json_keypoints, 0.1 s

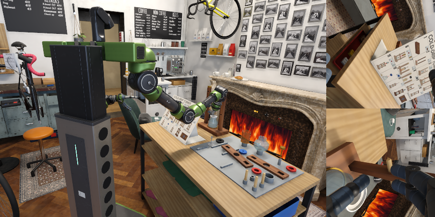R 735 -448 199, 67 53 -52, 39 35 85, 28, tips 0 -23 146, 12 22 147, -12 22 147. L 610 195 184, 57 -72 -40, -10 -54 84, 126, tips 0 75 145, 12 -74 147, -12 -74 147. Base. Camera -728 -709 657, 87 39 -31, 42 -91 2
{"right": {"points": [655.0, -511.4, 262.4, 725.7, -456.4, 179.1, 744.6, -439.9, 219.8], "thumb": [0.0, -23.2, 145.6], "index": [11.5, 21.6, 147.0], "middle": [-11.5, 21.6, 146.9]}, "left": {"points": [542.1, 281.9, 231.2, 603.0, 156.0, 244.8, 617.1, 234.4, 122.3], "thumb": [0.0, 75.1, 145.4], "index": [11.5, -74.1, 146.5], "middle": [-11.5, -74.1, 146.5]}, "base": [0.0, 0.0, 0.000]}

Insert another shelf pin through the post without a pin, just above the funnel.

{"right": {"points": [624.8, -546.1, 245.2, 707.4, -483.0, 180.7, 722.3, -474.9, 225.5], "thumb": [0.0, -23.3, 145.6], "index": [11.5, 21.1, 146.9], "middle": [-11.5, 21.7, 147.2]}, "left": {"points": [542.2, 282.4, 230.8, 603.2, 156.6, 244.7, 617.3, 234.8, 122.1]}, "base": [0.1, 0.1, 0.000]}
